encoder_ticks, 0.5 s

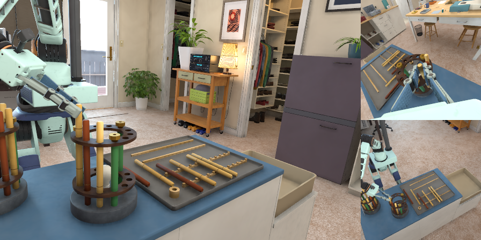R joints 21 39 -19 97 77 69 51, 614 -135 983, 56 59 -58, 72 -69 0, 15. Torso joints 326. Base. Camera 1232 -363 1131, -71 66 -25, 67 74 7
2290,2493,1831,3148,2924,2837,2630,15,326,0,0,2048

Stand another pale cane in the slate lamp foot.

2298,2529,1844,3150,2945,2823,2592,0,326,0,0,2048
